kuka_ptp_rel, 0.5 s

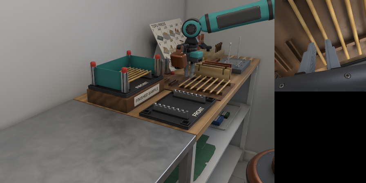R joints -30 -2 107 0 75 -61, 558 286 61, 0 0 -100, -100 -2 0, 19. Base. Camera -117 1295 439, 67 -65 -36, -70 -71 -1

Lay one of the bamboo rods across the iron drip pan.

PTP_REL {A1 1.49, A2 0.77, A3 0.11, A4 0.15, A5 -0.77, A6 -7.90}
